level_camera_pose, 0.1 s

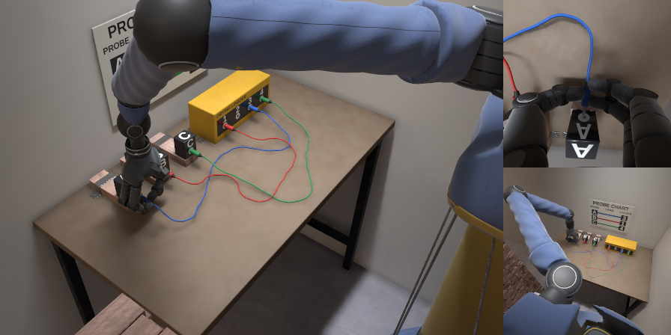R -263 933 912, 0 100 -1, -57 -1 -82, 4, tips 0 -15 158, 15 11 160, -15 13 160. Base. Camera 979, 1 66 75, 100 -1 0
R434733478500600499443499418004t500500500i500500500m500500500 B500500500

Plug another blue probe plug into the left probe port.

R433733479500600499443499418000t500513492i500489494m500488494
